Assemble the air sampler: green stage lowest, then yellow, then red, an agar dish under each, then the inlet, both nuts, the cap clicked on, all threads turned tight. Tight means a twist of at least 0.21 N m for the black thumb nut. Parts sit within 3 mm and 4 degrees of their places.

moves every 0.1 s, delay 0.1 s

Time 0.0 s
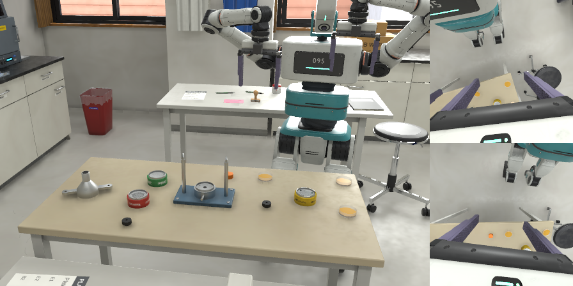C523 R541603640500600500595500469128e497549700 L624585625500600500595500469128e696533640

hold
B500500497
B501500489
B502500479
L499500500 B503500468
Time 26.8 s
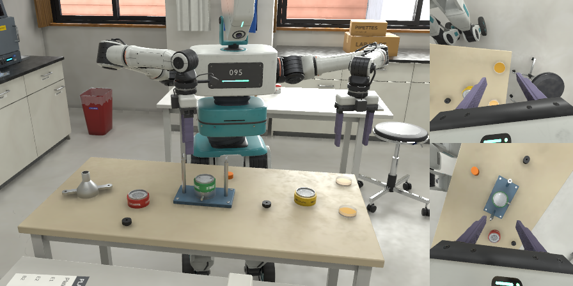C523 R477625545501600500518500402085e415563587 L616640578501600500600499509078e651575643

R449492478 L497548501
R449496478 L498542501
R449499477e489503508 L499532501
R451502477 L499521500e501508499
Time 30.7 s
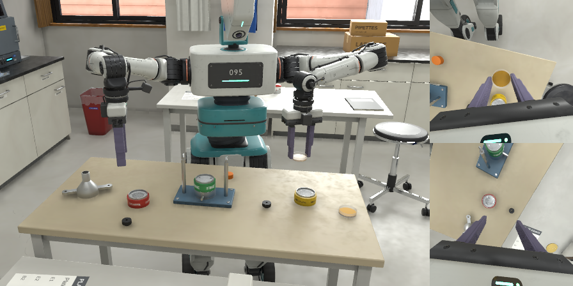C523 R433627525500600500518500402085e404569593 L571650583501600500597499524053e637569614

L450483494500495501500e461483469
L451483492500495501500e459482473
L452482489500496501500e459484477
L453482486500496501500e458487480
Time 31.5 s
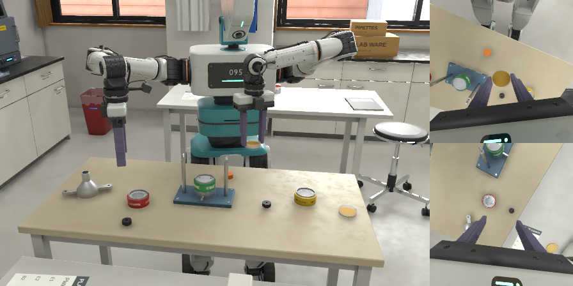C523 R433627525500600500518500402085e404569593 L529635574500600500593499537053e601556592

L457486474499495501500
L457489473499495500500e452499495
L456496473499495500500
L457505473499495500500
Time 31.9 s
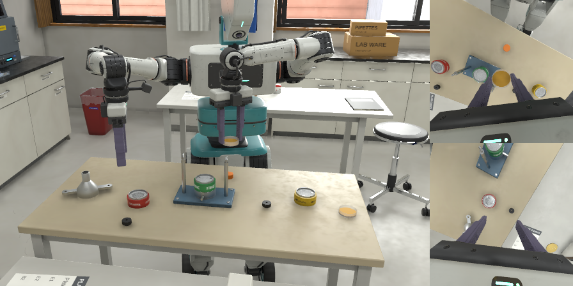C523 R433627525500600500518500402085e404569593 L510629563500600501590499543053e580556588

L463521476498496501500
L471534480498497501500
R500500500 L482541487
L492542493499499500500e490521496
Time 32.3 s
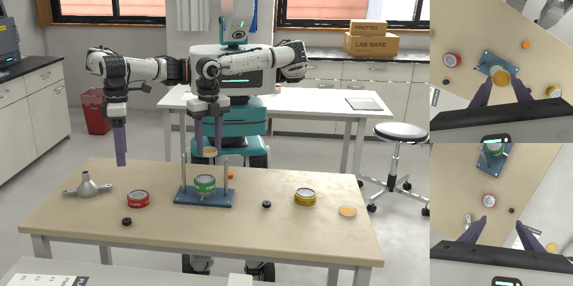C523 R433627525500600500518500402085e404569593 L494636553500600501587499549053e561565586

L498536497e497514497
L500525499
L500513500
hold
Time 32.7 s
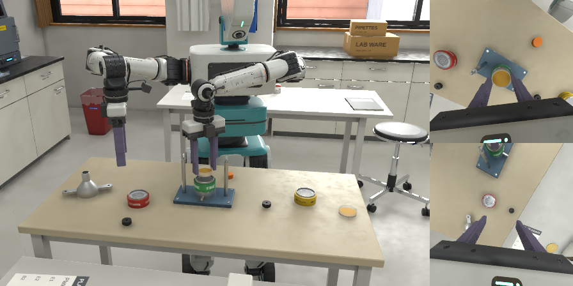C523 R433627524500600500518500402085e404569593 L492651551500600500587500550053e558572585

hold
hold
L500501499
L500503499
L500505500
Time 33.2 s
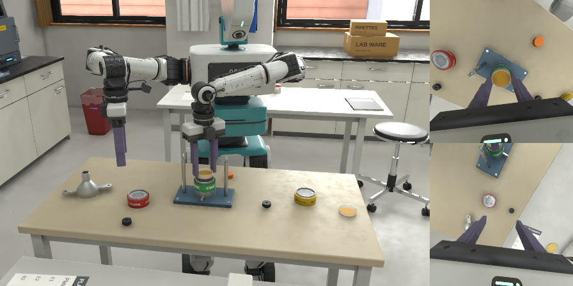C523 R433627525500600500518500402085e404569593 L492652551500600500587500550053e558573584

L500505500
L500505500
L500506500
L500505500
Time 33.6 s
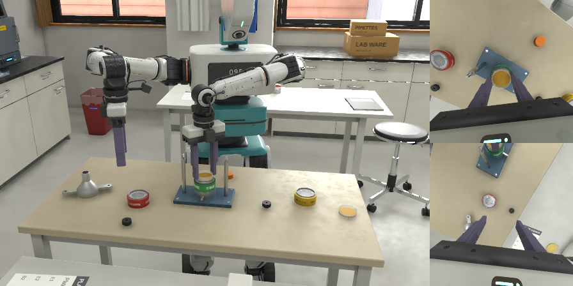C523 R433627525500600500518500402085e404569593 L492655551500600500587500550053e558574584

hold
hold
L500501500500500500516
hold
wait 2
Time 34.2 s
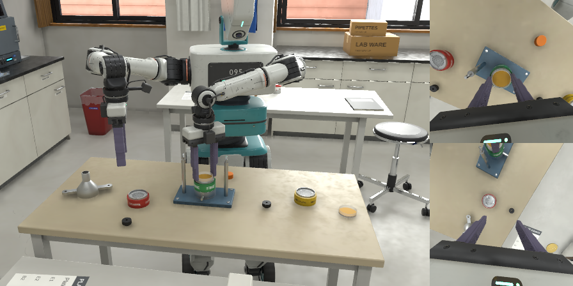C523 R433627525500600500518500402085e404569593 L492656551500600500587500550053e558575584

hold
hold
L500494500
L500482500
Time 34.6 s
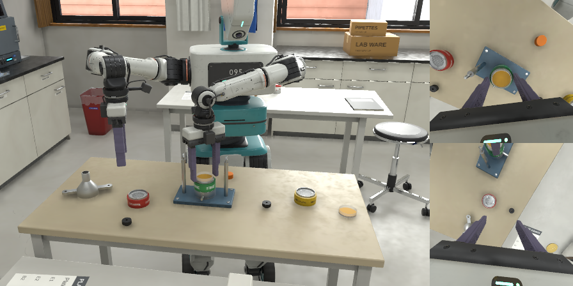C523 R433627525500600500518500402085e404569593 L492656551500600500587500550069e558575584

L501468500
L503456500e504477506
L507451499e506474507
L512450499e509476506
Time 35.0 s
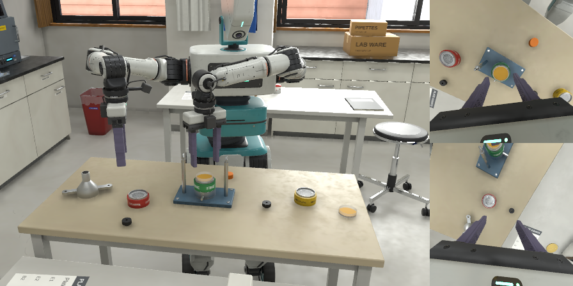C523 R433627525500600500518500402085e404570593 L493640551500600500587500550069e559568585

L521456499e518477505
L533465498
L542478497
L548494497
